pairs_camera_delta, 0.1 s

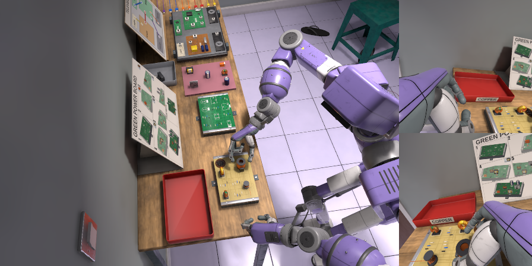R 161 100 1287, 1 99 11, -99 0 10, 32, tips 15 14 124, 15 79 126, 7 44 74, -10 40 66. L 178 276 1070, -12 -12 99, 96 -25 9, 5, tips 17 -33 107, 18 -61 108, 6 -44 74, -10 -40 66. Base. Camera 1197, -8 -58 -81

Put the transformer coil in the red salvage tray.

R: position x=+0 y=+8 z=+12 rotation rx=+0.0 ry=+0.0 rz=+0.1 grip=-1 thumb thumb_x=+0 thumb_y=+0 thumb_z=+0 index index_x=+0 index_y=+0 index_z=+0 middle middle_x=+0 middle_y=+0 middle_z=+0 ring ring_x=+0 ring_y=+0 ring_z=-1 | L: position x=+0 y=+0 z=+0 grip=+1 index index_x=+0 index_y=+0 index_z=+0 middle middle_x=+0 middle_y=+0 middle_z=-1 ring ring_x=+0 ring_y=+0 ring_z=+0
